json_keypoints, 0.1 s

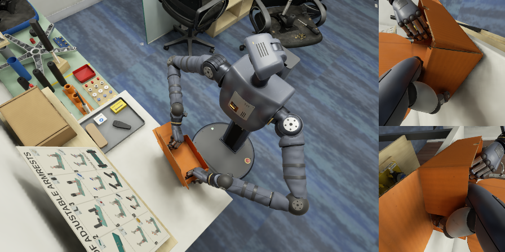R 426 -163 765, 71 -4 -70, 5 100 -1, 0, tips 16 40 124, 22 52 126, 4 50 125, -12 48 122, -27 47 109. L 477 61 777, 56 -17 -81, 24 97 -3, 3, tips 17 -40 122, 22 -58 125, 5 -59 125, -12 -60 121, -27 -61 109. Base. Camera 763 205 2015, -36 -28 -89, -71 70 7
{"right": {"points": [340.2, -157.6, 849.3, 425.2, -173.0, 765.5, 426.3, -153.0, 765.2], "thumb": [16.5, 39.6, 123.6], "index": [21.7, 51.7, 125.7], "middle": [4.2, 49.6, 125.0], "ring": [-11.9, 47.5, 121.8], "little": [-27.1, 47.4, 108.8]}, "left": {"points": [409.9, 81.1, 874.7, 479.9, 72.3, 777.0, 474.3, 49.9, 777.7], "thumb": [16.5, -40.1, 122.4], "index": [22.4, -57.6, 124.6], "middle": [4.7, -58.6, 125.0], "ring": [-12.4, -59.8, 121.4], "little": [-26.6, -61.0, 109.4]}, "base": [0.0, 0.0, 0.000]}

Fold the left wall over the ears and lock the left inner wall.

{"right": {"points": [340.2, -157.5, 849.2, 425.2, -172.8, 765.3, 426.2, -152.9, 765.0], "thumb": [18.7, 75.7, 102.6], "index": [17.3, 22.0, 107.8], "middle": [4.9, 40.4, 119.9], "ring": [-11.4, 44.6, 120.5], "little": [-27.3, 47.9, 108.8]}, "left": {"points": [407.9, 81.8, 868.0, 479.9, 70.7, 772.1, 475.2, 51.2, 772.9], "thumb": [19.5, -72.0, 105.4], "index": [20.4, -41.6, 117.6], "middle": [4.9, -44.6, 118.0], "ring": [-11.9, -54.0, 119.2], "little": [-26.7, -58.4, 108.5]}, "base": [0.0, 0.0, -0.001]}
